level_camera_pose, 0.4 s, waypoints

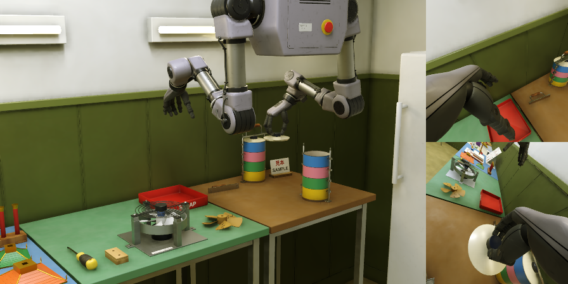R 268 398 2136, 0 100 1, -98 0 -19, 29, tips 15 24 124, 22 68 125, 5 69 125, -12 62 122, -31 63 110. L -112 283 1949, 28 94 20, 53 3 -85, 96, tips 15 12 123, 26 -105 124, 5 -106 125, -16 -106 122, -40 -102 103. Base. Camera 664, 0 20 98, 100 1 0
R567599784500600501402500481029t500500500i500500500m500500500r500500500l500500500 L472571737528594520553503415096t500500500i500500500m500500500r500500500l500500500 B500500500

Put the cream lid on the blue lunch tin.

R602592764500600499407500464014t501511497i499493498m500495498 L472571737527594520553503415096
